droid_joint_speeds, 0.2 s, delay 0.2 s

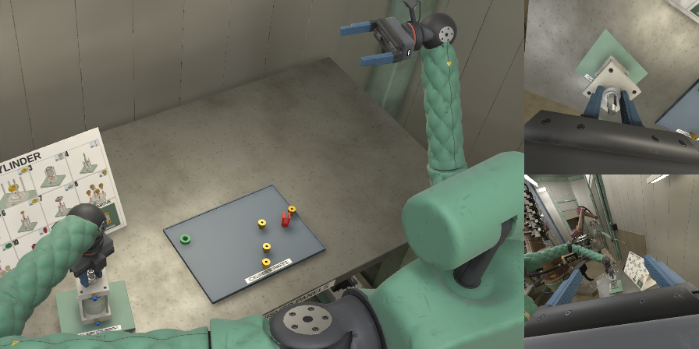R joints 42 18 1 111 -79 86 -24, 731 -159 681, 7 99 -7, 100 -8 -6, 110. L joints 67 73 -91 109 75 -70 -116, 646 487 165, 0 0 -100, 43 -90 0, 30. Torso joints 832. Base. Camera -383 644 1656, 60 -33 -73, -37 -92 12

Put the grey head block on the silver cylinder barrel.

[0.00, 0.00, 0.00, 0.00, 0.00, 0.00, 0.00, 0.00, -0.01, 0.00, 0.00, 0.01, -0.04, 0.03, -0.19, 1.00, 0.000, 0.000, 0.000, 0.00]
